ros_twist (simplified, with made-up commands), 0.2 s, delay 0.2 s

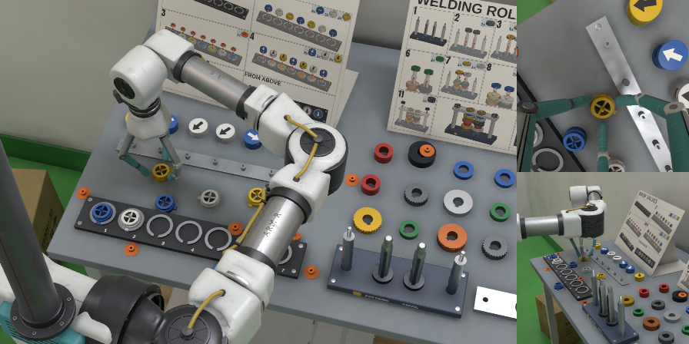R 476 119 24, 0 0 -100, 66 -75 0, 44, tips 0 -28 200, 25 14 199, -24 14 199. Base. Camera -313 -524 1468, 49 26 -83, 41 -91 -4

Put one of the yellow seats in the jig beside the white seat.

twist: {linear: {x: 0.000, y: 0.000, z: 0.000}, angular: {x: 0.00, y: 0.00, z: 0.00}}
gripper: {position: 0.042}
thumb: {thumb_x: 0.000, thumb_y: 0.000, thumb_z: 0.000}
index: {index_x: -0.005, index_y: 0.001, index_z: 0.002}
middle: {middle_x: 0.000, middle_y: 0.000, middle_z: 0.000}
cmd_vel: {linear: {x: 0.000, y: 0.000}, angular: {z: 0.00}}
